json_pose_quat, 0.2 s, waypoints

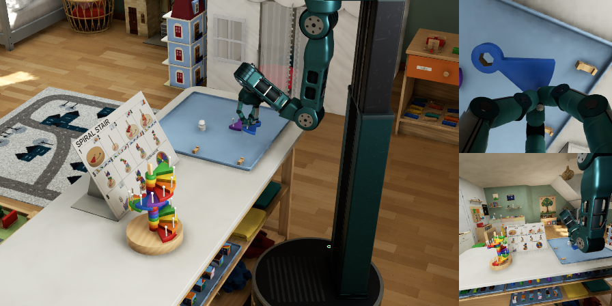R 282 -180 141, 9 -8 -99, 59 81 -1, 0, tips 0 -3 151, 9 5 152, -6 4 152. Base. Camera 441 1986 1327, -3 -85 -52, -100 4 1
{"arm": {"position": [0.282, -0.180, 0.141], "rotation": [0.055, 0.311, 0.949, -0.023], "gripper": 0.000, "thumb": [0.000, -0.003, 0.151], "index": [0.009, 0.005, 0.152], "middle": [-0.006, 0.004, 0.152]}, "base": [0.000, 0.000, 0.000]}

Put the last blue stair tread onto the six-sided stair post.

{"arm": {"position": [0.311, -0.169, 0.148], "rotation": [0.165, 0.373, 0.912, -0.035], "gripper": 0.001, "thumb": [0.000, 0.007, 0.145], "index": [-0.007, -0.004, 0.141], "middle": [0.009, -0.005, 0.141]}}
